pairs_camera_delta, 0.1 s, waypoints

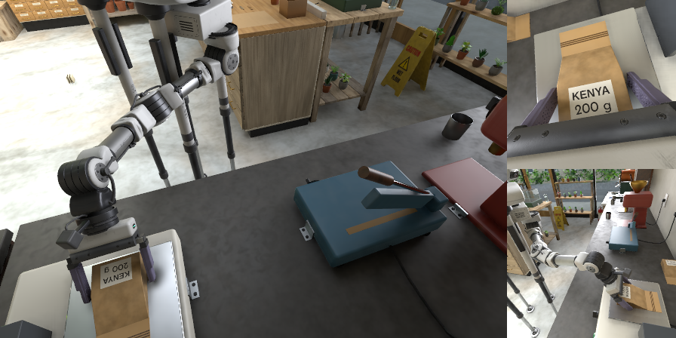R -265 229 514, 22 97 13, -95 25 -21, 110. Camera 1531, -2 -68 -73

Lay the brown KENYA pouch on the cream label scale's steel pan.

position x=+0 y=-9 z=-10 rotation rx=+0.7 ry=+0.0 rz=-0.3
